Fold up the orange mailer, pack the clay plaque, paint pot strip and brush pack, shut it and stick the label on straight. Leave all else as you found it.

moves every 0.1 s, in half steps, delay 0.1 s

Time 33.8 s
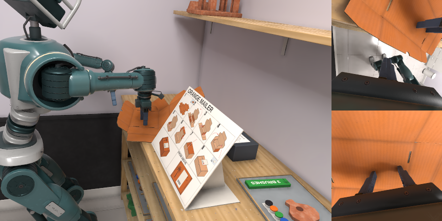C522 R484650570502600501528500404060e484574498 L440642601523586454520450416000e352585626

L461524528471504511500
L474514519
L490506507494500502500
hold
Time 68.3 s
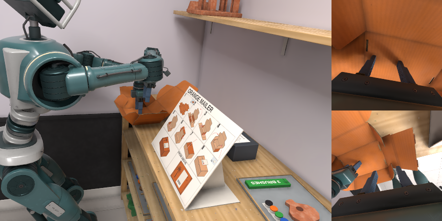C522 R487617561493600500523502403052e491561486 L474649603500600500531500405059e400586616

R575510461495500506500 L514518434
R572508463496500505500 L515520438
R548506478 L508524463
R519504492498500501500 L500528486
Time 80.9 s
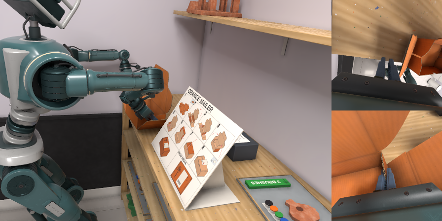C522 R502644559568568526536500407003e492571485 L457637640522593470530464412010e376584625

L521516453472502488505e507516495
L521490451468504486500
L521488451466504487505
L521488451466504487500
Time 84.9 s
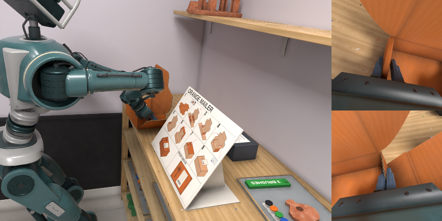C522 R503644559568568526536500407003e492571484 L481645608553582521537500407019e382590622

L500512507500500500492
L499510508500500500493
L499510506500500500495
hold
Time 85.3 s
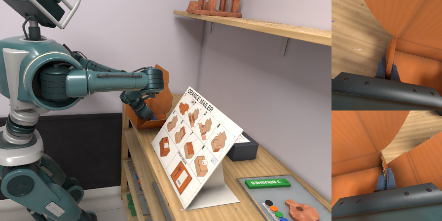C522 R503644559568568526536500407003e492571484 L481645609553582521537500407009e381589623

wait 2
L500514507500500500507
L499518508
L499524508
L499530508
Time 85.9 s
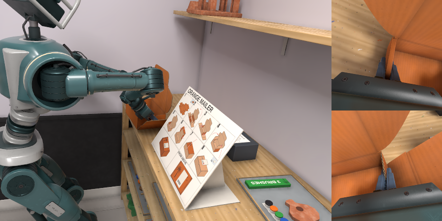C522 R503644559568568526536500407003e492571485 L481645609553582520536500407009e381589623

L499532508500498500507
hold
hold
L497534510
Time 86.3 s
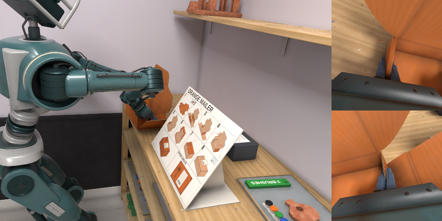C522 R503644559568568526535500407003e492571485 L481646609554582521536500407009e381590623

L497536510
L497542510
L497546510
L497546510500498500507
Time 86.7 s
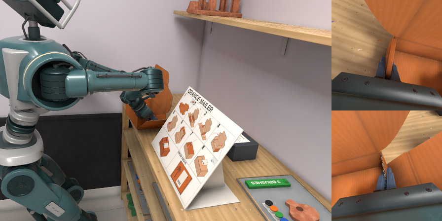C522 R503644559568568526535500406003e492572485 L481646609554582521536500407009e381590623

hold
hold
hold
hold
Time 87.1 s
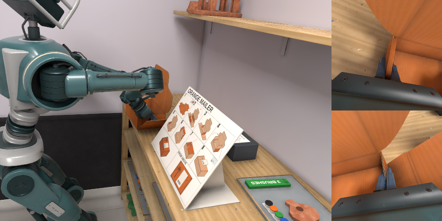C522 R503644559568568526535500406003e492572485 L481646609553582520536500407009e381590623

L497546510
L497548510
L497552510
L497556510
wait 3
L498556511
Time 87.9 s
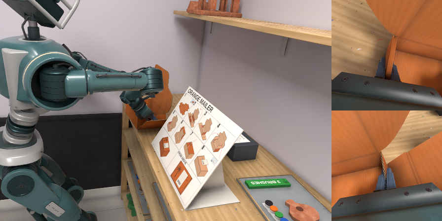C522 R503644559568568526535500406003e492572485 L481646609553582520536499407009e381590623

L496558512
L496562512502500499500
L496564512
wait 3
L498544511500498497490
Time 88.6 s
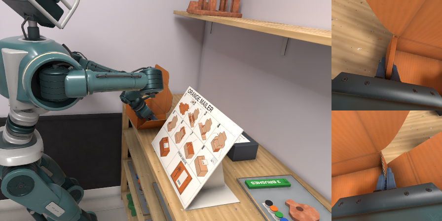C522 R503644559568568526535500406003e492572485 L480647609552583520536500407009e382590623

L498532511
L499542513502498496500
L498554514504498495500
L499556516
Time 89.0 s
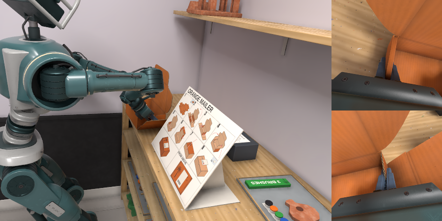C522 R503644559568568526535500406003e492572485 L480647609552583520536500407009e381590623

hold
L499558516
hold
hold
L498558514504498495508
L499560513
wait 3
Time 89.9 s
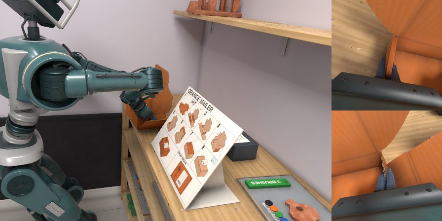C522 R503644559568568526535500406003e492572485 L480647609552583520536500407009e382590623

hold
L499558513504498492508
hold
hold
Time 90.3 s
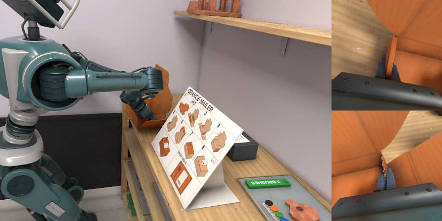C522 R503644559568568526535500407003e492572485 L480647609552583520536500407010e382590623

hold
hold
hold
hold
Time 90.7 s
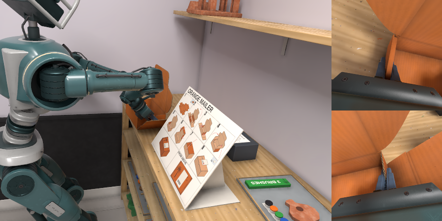C522 R503644559568568526535500407003e492572485 L480647609552583520536500407010e382590623

R499520498 L499544513504498495507
R499516498 L501528512e493506500
R499514498 L500512510502498496500
R498512497 L501500509
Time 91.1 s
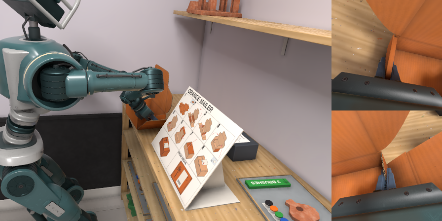C522 R503644559568568526536500407003e492571485 L480647609551584520536500407010e382590623

R491512494499502498500e495500511 L500498507502502496500
R483510490499506498500 L499498506502506496500
R475510486500510500500 L496500505502508496500
R475510486500510500500 L497500502502508496500
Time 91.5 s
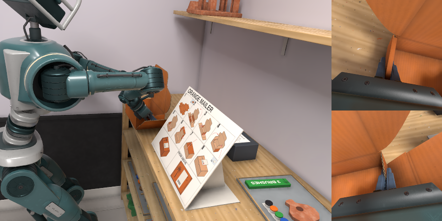C522 R501644558569568524533500406003e491571486 L480647609552583518533500406010e381589623

R475512486500508500500 L497500502500508497500
R479512488500508500500 L497500502500506497500
L498502504
R495512493500500500510
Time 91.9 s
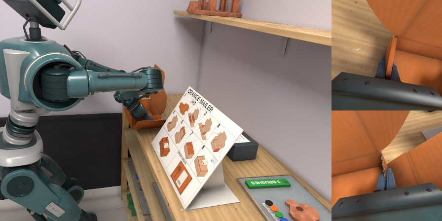C522 R497644556570568520527500404003e490572487 L479646608554583515528500404009e379589624

R497508495 L502512506502498499500
R497504495498500501513 L500518507
R499498496 L500520507
R499484498
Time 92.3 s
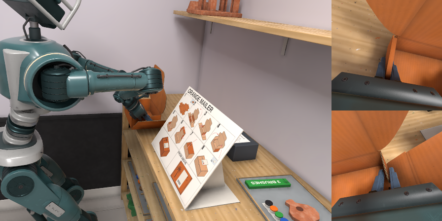C522 R496644556570569519527500404016e491572487 L479647608553583515528500404009e379589624

R486450498e500466497 Le496508498
R470424492e503446493
R466414487501496512500
R472422481502494523503
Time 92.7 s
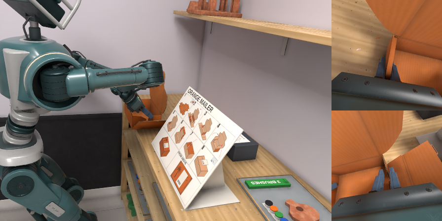C522 R492633554569569520528500404016e491566486 L479647608553583515528500404009e379589624

R483436480500494532500
R488450479500494534500
R492456481501492536500
R491458480503492535497e512482437
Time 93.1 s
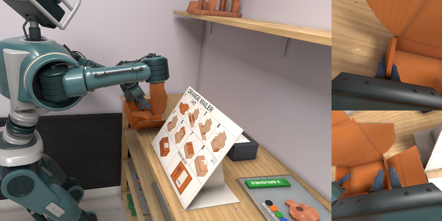C522 R488619550551582524531508405019e495558475 L479647608553583515528500404009e379589624

R491460477503492535500
R492464471504492537497
R498482452504494537500
R506500432504494534497
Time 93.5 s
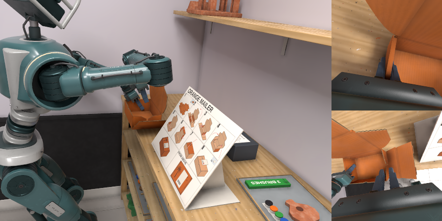C522 R486610542524593529533520408013e498556456 L479647608553583515528500404009e379589624

R511520416505494528500
R515534411506496523497
R517550414504498517500e479532395
R520564425503500510500
